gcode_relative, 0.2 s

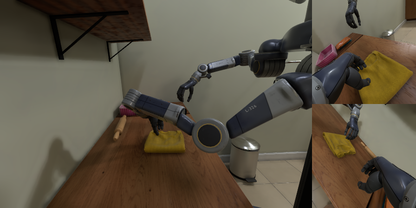R 491 -291 153, 12 12 -99, 71 68 17, 32, tips 15 23 124, 21 70 126, 4 71 126, -13 70 122, -28 73 109. L 567 40 82, -16 -13 -98, 1 99 -14, 36, tips 15 -21 124, 21 -72 126, 4 -73 126, -13 -73 121, -27 -75 109. Base. Camera 340 650 394, 35 -90 -27, -94 -35 -5

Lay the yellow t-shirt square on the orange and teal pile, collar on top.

T1 G91 G1 X0.0 Y0.0 Z0.0 A0.0 B0.0 C0.0 S32.4
T2 G91 G1 X4.5 Y21.5 Z-4.1 A-0.4 B0.4 C0.5 S36.6
